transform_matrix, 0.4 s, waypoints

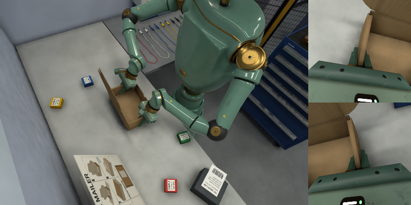R 474 -118 23, 50 1 -86, 2 -100 0, 10. L 467 115 22, 48 0 -88, 2 -100 1, 13. Base. Camera 697 507 945, -33 -43 -84, -87 48 10
right matrix: 0.863 0.023 0.505 0.474 0.020 -1.000 0.011 -0.118 0.505 0.000 -0.863 0.023; gripper: 0.010
left matrix: 0.876 0.021 0.482 0.467 0.024 -1.000 0.000 0.115 0.482 0.012 -0.876 0.022; gripper: 0.013
base: 0.000 0.000 0.000

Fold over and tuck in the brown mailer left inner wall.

right matrix: 0.855 0.024 0.518 0.475 0.022 -1.000 0.009 -0.118 0.518 0.003 -0.856 0.018
left matrix: 0.860 0.019 0.509 0.468 0.018 -1.000 0.006 0.118 0.509 0.004 -0.860 0.011; gripper: 0.004
